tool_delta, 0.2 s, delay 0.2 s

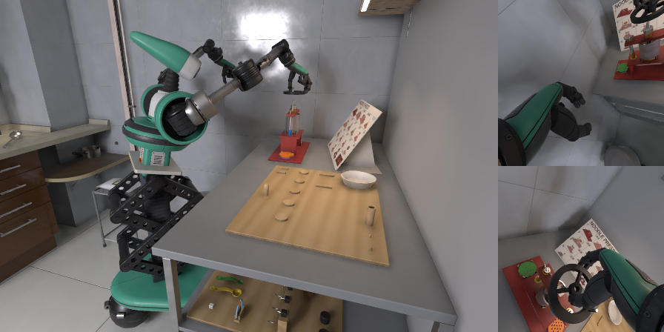R 243 130 1423, 0 100 0, 98 0 21, 60, tips 15 10 125, 24 85 126, 6 85 125, -10 43 56, -22 42 51. L -100 109 1614, 5 100 3, -89 6 -46, 40, tips 15 -19 124, 23 -74 125, 6 -75 125, -10 -40 66, -21 -39 59. Base. Camera 447, 0 35 94, 100 0 0

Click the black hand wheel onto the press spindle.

R506501510500500500485t501519498i499492500m500489498r500500500l501499501 L499500500500500500501t500500500i500500500m500500500r500500500l500500500
